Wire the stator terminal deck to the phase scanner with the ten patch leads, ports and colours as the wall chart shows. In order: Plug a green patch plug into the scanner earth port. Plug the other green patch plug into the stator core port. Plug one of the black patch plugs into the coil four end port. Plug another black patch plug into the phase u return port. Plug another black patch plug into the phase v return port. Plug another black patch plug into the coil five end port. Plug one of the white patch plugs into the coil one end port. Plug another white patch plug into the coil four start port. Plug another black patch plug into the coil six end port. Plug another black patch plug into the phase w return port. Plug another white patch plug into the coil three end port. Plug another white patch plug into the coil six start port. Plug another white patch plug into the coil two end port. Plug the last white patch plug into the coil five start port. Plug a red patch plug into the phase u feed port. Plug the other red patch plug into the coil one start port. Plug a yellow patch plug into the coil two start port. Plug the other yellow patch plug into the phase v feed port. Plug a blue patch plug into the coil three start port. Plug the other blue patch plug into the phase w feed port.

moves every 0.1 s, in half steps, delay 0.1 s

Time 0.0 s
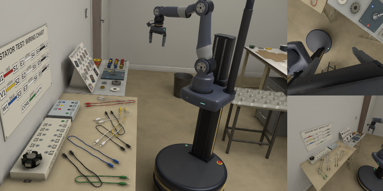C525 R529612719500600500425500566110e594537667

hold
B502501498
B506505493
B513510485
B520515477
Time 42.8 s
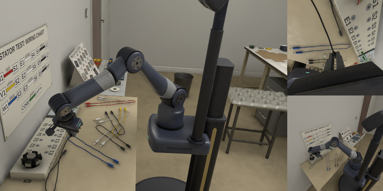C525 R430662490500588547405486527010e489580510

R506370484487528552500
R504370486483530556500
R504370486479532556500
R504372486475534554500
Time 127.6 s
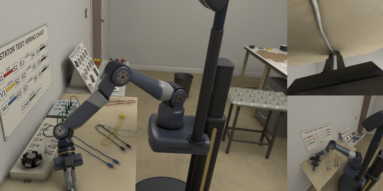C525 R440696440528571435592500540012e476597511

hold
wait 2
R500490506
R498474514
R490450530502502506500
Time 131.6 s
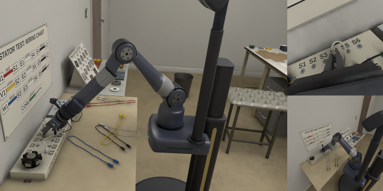C525 R386682518430570510515500599010e480577531

hold
R502514502
R502522502
R502524502
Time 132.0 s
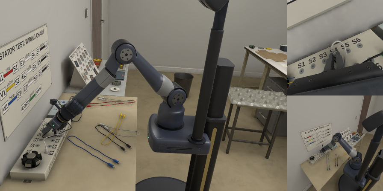C525 R386683518430570511515500599010e480578531

R502526502
R502526502
hold
hold
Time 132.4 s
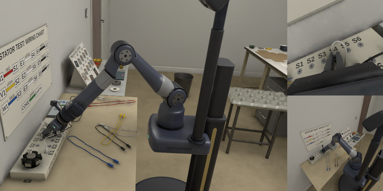C525 R386685518429570511515500599010e479579531

R502508502
R502498502
R504496502
hold
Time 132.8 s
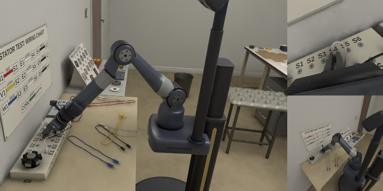C525 R386685519430570511515500599010e479579531

hold
R504496502498500500516
hold
R502498502500500500500
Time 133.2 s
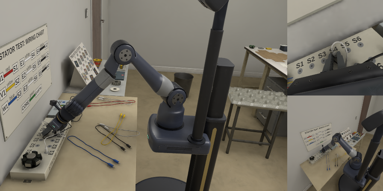C525 R386685519430571510514500599014e479579531

hold
R508492500
R518482498
R530466496
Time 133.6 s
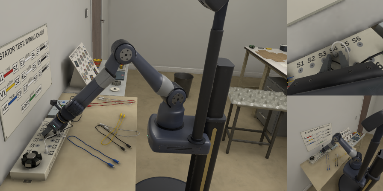C525 R387684518430571510514500599026e480578531

R544450496
R550432495504494500500
R548416493514484502500
R546422497526472500500
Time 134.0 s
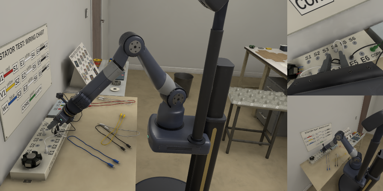C525 R395674517430571509512499599026e489569532

R546442501538460492500
R546466501544452488500
R546482501546450487500
R548492503546450485500
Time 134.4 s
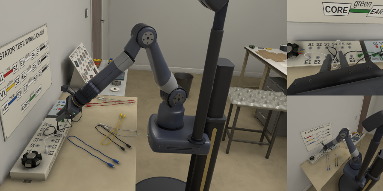C525 R405661516430571508484473595026e501559536

R550498505546448485500
R548504505544448484500
R548508503542448482500
R548508503540448482500
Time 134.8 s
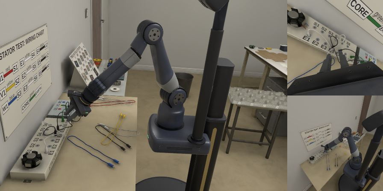C525 R417661517436577507443447562026e508555537

R548510503540446482500
R550512503540444482500
R548514503536444482500
R548514505536442482500
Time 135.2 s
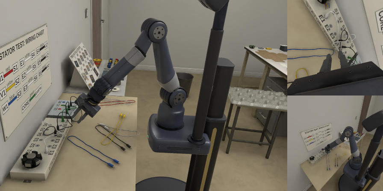C525 R428663517444582506419444515026e512553539

R546514503534442484500
R548516503532440482500
R548518503530440482500
R546520503528440482500
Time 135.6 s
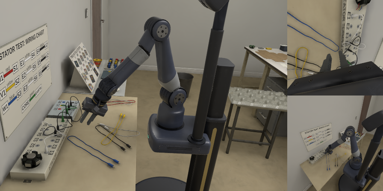C525 R438667518452588505417457465026e516552540

R546522503528438482500
R544524502526436482500
R544526502524436480500
R544528502520440480500
